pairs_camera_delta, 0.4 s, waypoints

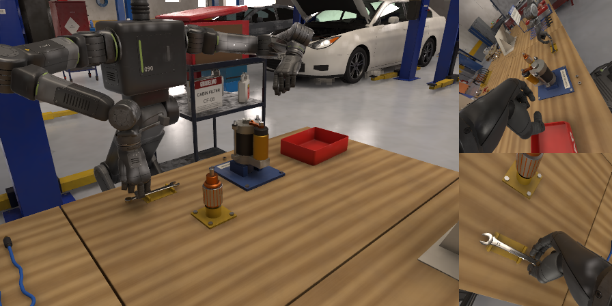R -260 95 969, -28 58 77, 43 79 -44, 17, tips 15 32 124, 24 63 125, 6 64 125, -10 40 66, -21 39 59. L 184 -203 1199, 2 92 39, 53 -34 78, 14, tips 17 -27 107, 17 -67 108, 7 -43 74, -10 -40 66, -22 -39 59. Base. Camera 1312, -2 -92 -39

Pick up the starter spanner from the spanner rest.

R: position x=-2 y=+3 z=+0 rotation rx=+0.9 ry=-7.2 rz=-2.2 grip=+2 thumb thumb_x=+0 thumb_y=-1 thumb_z=+0 index index_x=+0 index_y=+1 index_z=+0 middle middle_x=+0 middle_y=+1 middle_z=+0 ring ring_x=+0 ring_y=+0 ring_z=+1 little little_x=+0 little_y=+0 little_z=+1 | L: position x=+0 y=+0 z=+0 grip=+1 thumb thumb_x=+0 thumb_y=+0 thumb_z=+0 index index_x=+0 index_y=+0 index_z=+0 middle middle_x=+0 middle_y=+0 middle_z=+0 ring ring_x=+0 ring_y=+0 ring_z=+0 little little_x=+0 little_y=+0 little_z=-1 | base forward=+0 left=+0 turn_left=+0.0
